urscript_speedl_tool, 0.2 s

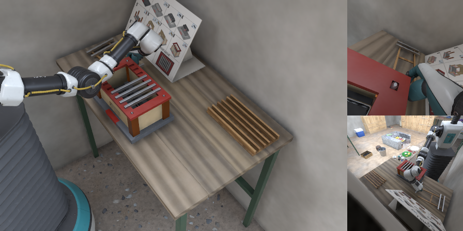R -177 1025 1163, -13 99 -9, -53 0 85, 4, tips 14 36 125, 25 55 126, 6 56 125, -10 43 56, -22 42 50. Base. Camera 1071, 0 76 65, 100 0 0

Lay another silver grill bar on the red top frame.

speedl(in_tool([0.000, 0.000, 0.000, 0.00, 0.00, 0.00]), a=5)
rq_move(255)
set_thumb([0.000, 0.000, 0.000])
set_index([0.000, 0.000, 0.000])
set_middle([0.000, 0.000, 0.000])
set_ring([0.000, 0.000, 0.000])
set_little([0.000, 0.000, 0.000])
set_base([0.000, 0.000, 0.00])
